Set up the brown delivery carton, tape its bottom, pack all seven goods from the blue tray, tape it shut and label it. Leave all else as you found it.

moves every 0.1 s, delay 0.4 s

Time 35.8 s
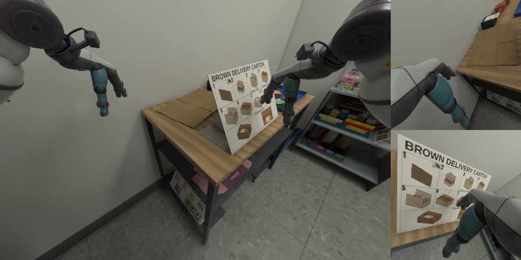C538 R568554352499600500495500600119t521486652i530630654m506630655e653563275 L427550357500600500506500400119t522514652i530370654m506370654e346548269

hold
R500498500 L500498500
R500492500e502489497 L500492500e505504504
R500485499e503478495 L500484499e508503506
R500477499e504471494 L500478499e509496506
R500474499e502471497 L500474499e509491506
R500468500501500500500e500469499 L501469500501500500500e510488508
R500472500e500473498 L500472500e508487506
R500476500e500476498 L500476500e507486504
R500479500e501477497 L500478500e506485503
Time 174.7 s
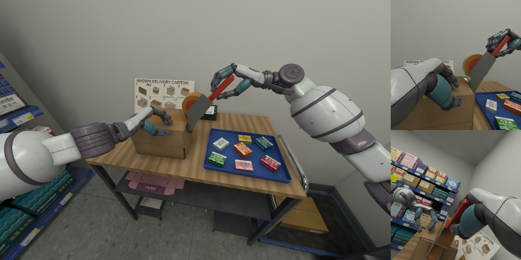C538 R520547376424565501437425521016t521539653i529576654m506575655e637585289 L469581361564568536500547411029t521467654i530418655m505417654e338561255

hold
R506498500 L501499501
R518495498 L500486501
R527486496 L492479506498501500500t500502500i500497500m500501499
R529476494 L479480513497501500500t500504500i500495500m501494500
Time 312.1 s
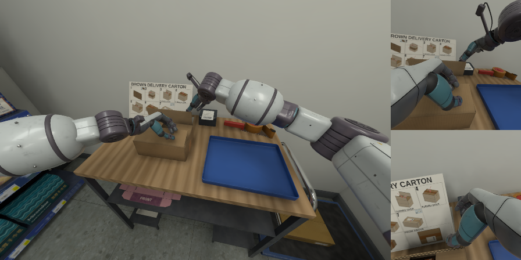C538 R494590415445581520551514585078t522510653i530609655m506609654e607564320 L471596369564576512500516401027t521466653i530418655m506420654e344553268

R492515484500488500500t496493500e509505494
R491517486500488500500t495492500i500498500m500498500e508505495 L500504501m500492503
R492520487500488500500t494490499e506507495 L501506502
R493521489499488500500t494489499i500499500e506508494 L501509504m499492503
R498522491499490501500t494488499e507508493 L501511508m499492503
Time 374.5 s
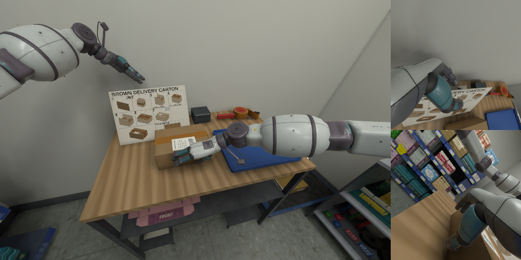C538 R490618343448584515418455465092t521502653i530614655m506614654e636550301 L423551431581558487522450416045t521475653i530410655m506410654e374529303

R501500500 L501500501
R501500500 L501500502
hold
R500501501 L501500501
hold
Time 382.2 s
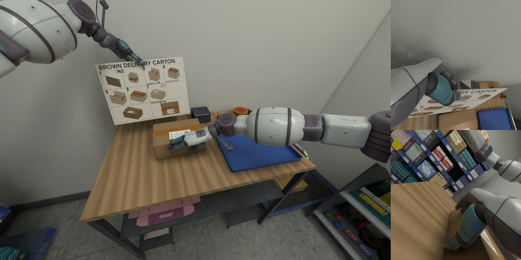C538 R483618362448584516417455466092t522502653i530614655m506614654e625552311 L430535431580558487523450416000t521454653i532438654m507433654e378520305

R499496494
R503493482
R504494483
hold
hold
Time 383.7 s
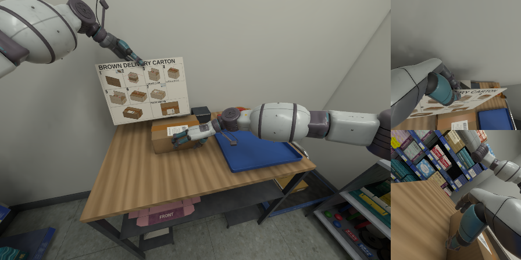C538 R490613365448584517417456467092t521502653i530614655m506614654e630549307 L430535431580558487523450416000t521453653i532438654m507434654e378520305

R551481490 L512493467t510472489i501516493e477497479
R551480490500500500500 L514495465e477495477
R550479490501503500500 L516496463i499517492
R549479487502507501500 L516499460t507472488i497518491
R548475486504510501500e529490446 L517498459
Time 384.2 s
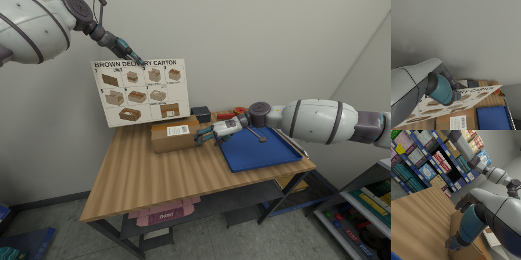C538 R516604361448584517417455467092t521502653i530614655m506614654e647545290 L434533422580558489524451416000t523454653i528436654m507435653e370520298

R547475484504511502500 L517499457i499516493
R546474484504512502500 L518499458
R546475484504512502500 L517500458e483501478
R546474485504511502500 L517500459t507473489i503515494e485499479
R546475485504511502500 L517499459e487496480
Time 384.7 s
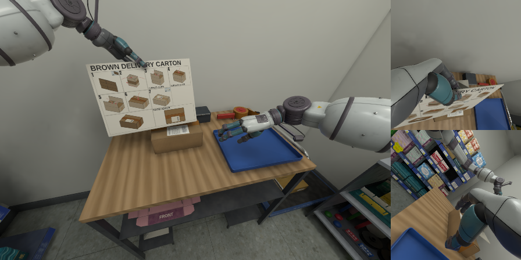C538 R539594356448583522415455471092t521502653i530614655m506614654e661541267 L441531405580559489524451416000t524454653i529437654m507435653e358519286

R546476485504512502500 L517501459t506473489i502517493
R546473486504512502500 L518498459t504473489i500518492
R536481488503509501500 L517500458
R518490493 L518500459
L517501460i493519491e491498484
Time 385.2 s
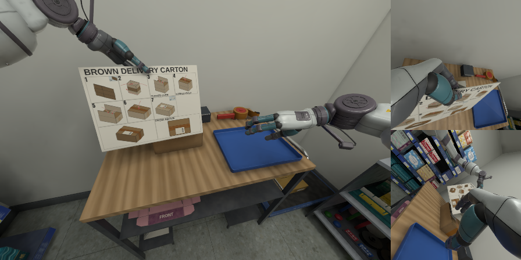C538 R565580349453578540412454487092t521502653i530614655m506614654e671541237 L451532382580558489524451416000t525453653i529436654m507435653e349520275

R499501502500500500500 L517502462e492497485
L515506464e493498486
L513511467i499517492
L511516473
L508521478
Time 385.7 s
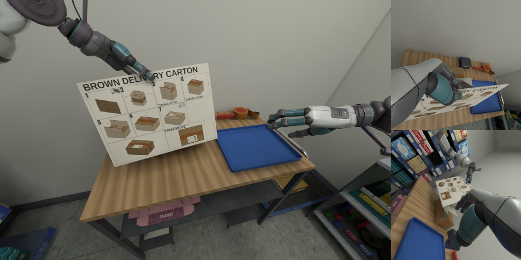C538 R580572344457575550412452496092t521502653i530614655m506614654e673542220 L460532361580558489524451416000t526454653i535438654m507434653e344520267

L506525485t502472488i493519490
L503526490
L501527495i494517492
L501527498t505472489i498516493e496508496
L500527501e498507498
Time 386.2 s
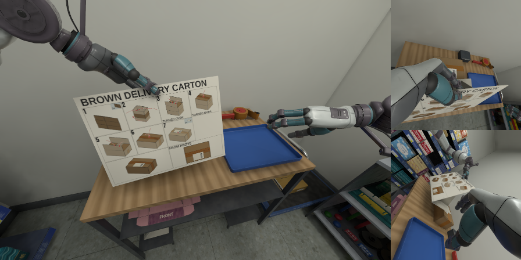C538 R580572345457575550412452496092t521502653i530614655m506614654e673542220 L467539346580559489524451416000t526455654i537439654m507434653e341521261

L500528502e497509498
L499523501i496518491e498507498
Le498504498
Li498516492
Lt508471488i503513495
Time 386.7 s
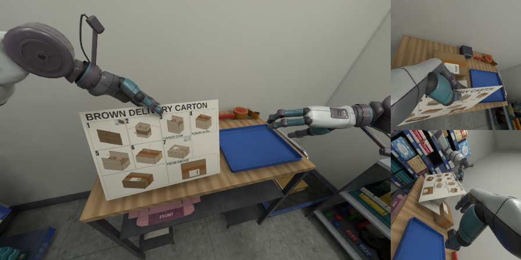C538 R580572345457575550412452496092t521502653i530614655m506614654e673543220 L468551343580558488524450417000t523454653i532437654m507435652e339526259

hold
Li499516492
hold
L500500500
R499499499 L500501500
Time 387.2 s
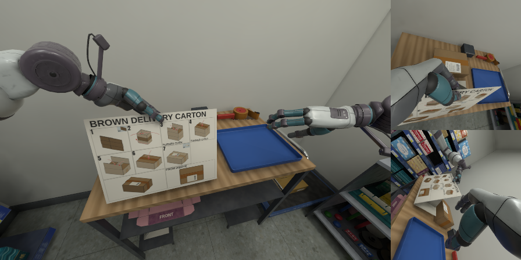C538 R580572345457575550412452496092t521502653i530614655m506614654e673542220 L468558344580558488524450417000t522454653i530437654m507435652e339528258

hold
hold
hold
L499505504500501499500
L499510507500502499500
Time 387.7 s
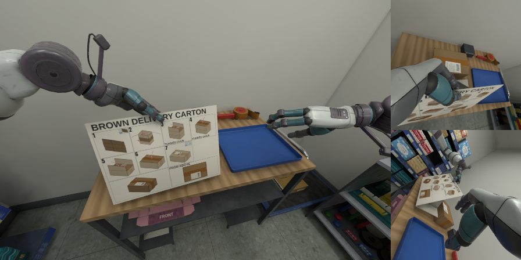C538 R579572345457575550412452496092t521502653i530614655m506614654e673542220 L468559344580558488524450417000t523454653i530437654m507435653e339528259

L499514508499503500500
L500513507500503500500t505472489i499516493m500508496
L500512505
L500510503
L499508502
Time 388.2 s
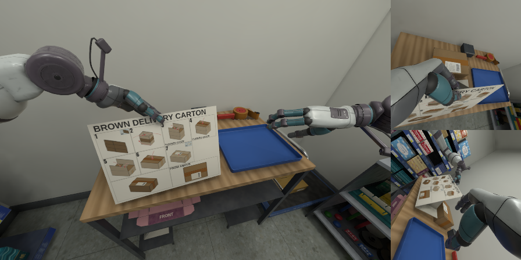C538 R579572344457575550412452496092t521502653i530614655m506614654e673542220 L467561345581558487522450416000t523454653i530437654m507435653e339530259

L499507504
L498506507e502497503
L498506509e502499504
L498506510e502499504
L498507510e502504505
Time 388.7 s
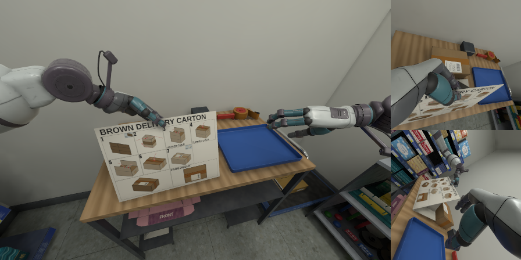C538 R579572344457575550412452496092t521502653i530614655m506614654e673542220 L467567347580558485520450415000t523454653i531437654m506435653e339532261

L498505510e503500505
L498506509e502504505
L499502506e501499502
Le500503501
Lt502472489i498518492
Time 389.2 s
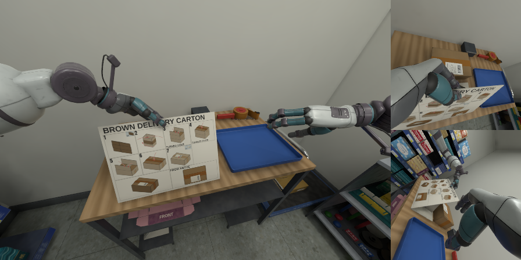C538 R579572344457575550412452496092t521502653i530614655m506614654e673542219 L466569352580558485520450416000t523453653i531436654m506435653e340531262

hold
hold
L500500500
hold
L500500500
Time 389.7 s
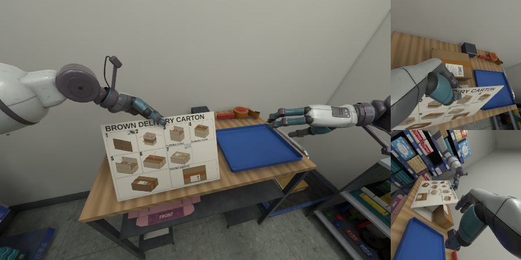C538 R579571344457575550412452496092t521502653i530614655m506614654e673542219 L466570354580558485520450416000t524453653i531436654m506436652e341531263

hold
L500499500
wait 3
L500500500t501481493i498513495m500505498
Lt500494498i499504498m500501499
Lt500501500i501500500m500499500
Li501499500
Lm500499500
Lt500500499i500499500
Lt500503500i500497500m500497500
Lt499507500i500486501m500492501
Lt499509500i499487499m500489501
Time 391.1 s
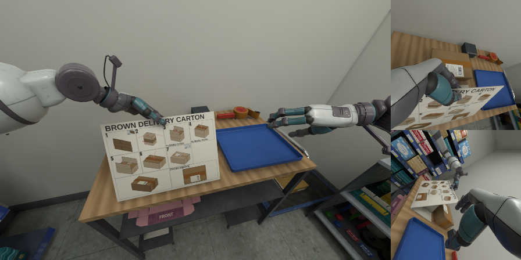C538 R579571344457575550412452496092t521502653i530614655m506614654e673542219 L466570354580558485520450416001t523455654i531434655m506434653e341531263

Lt499510500i499488499m500487501
Lt499510500i499491500m500488501
Lt499506500i500493500
Li500496500m500496500
hold
hold
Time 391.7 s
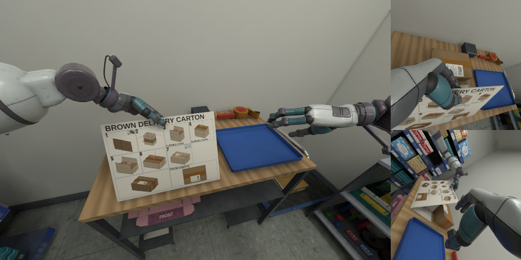C538 R579571344457575550412452496092t521502653i530614655m506614654e673542219 L466570354580558485520450416024t522465653i530420654m506422654e341531263

hold
L499498501
L494490504
L489480507
L486473506
L486469502
L486467495
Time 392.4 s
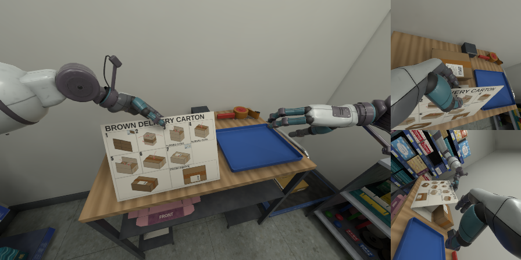C538 R579571344457575550412452496092t521502653i530614655m506614654e673542219 L466570354580558485520450416037t521471653i530413654m506414654e341531263

L484467490t500502500i500499500m500498500e495489485
L476474486t500505500i500495500m500495500
L467480486t500508500i500492500m500492500
L459488486t500510500i500490500m500490500
L455491486t500511500i500489500m500489500
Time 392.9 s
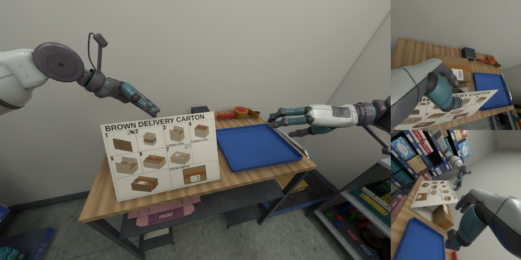C538 R579571344457575550412452496092t521502653i530614655m506614654e673542219 L459556355580558485520450416037t521471653i530413654m506414654e340529260

L454493486t500511500i500490500m500490500
L455493486
L456492486e492505467
L456492486e493504469
L455492485e495504470
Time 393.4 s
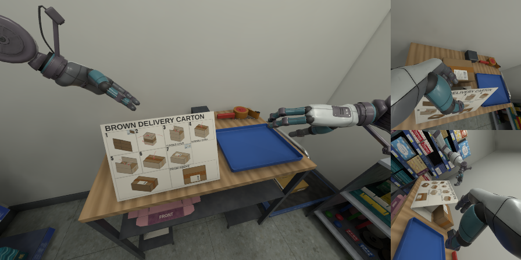C538 R579571344457575550412452496092t521502653i530614655m506614654e673542219 L442547348580558486520451415060t521482653i530402655m506401654e334529246

L459494487
L474497492
hold
hold
L502500501
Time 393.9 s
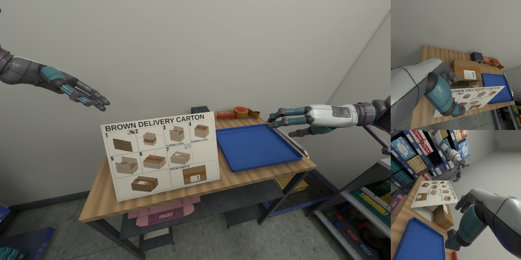C538 R579571344457575550412452496092t521502653i530614655m506614654e673542219 L420543341580558486520451415074t521489653i530395655m506395654e329533228

hold
hold
L499500499
hold
hold
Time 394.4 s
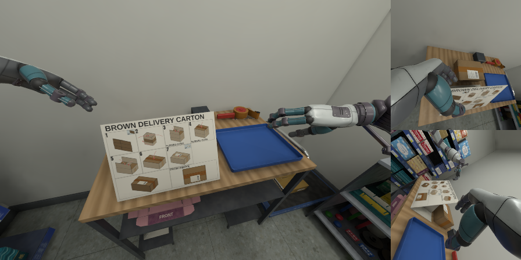C538 R579571344457575550412452496092t521502653i530614655m506614654e673542219 L413542339580558485520450416074t521489653i530395655m506395654e329534224

L500500500
hold
hold
hold
hold
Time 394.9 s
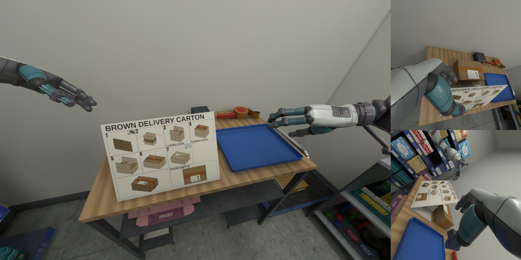C538 R579571344457575550412452496092t521502653i530614655m506614654e673542219 L413542339580558485520450416074t521489653i530395655m506395654e329534224

hold
hold
hold
hold
hold
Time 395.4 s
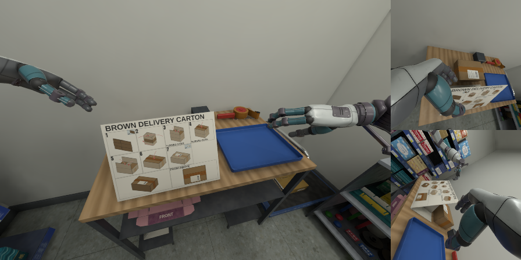C538 R579571344457575550412452496092t521502653i530614655m506614654e673542219 L413542339580558485520450416074t521489653i530395655m506395654e329534224

done
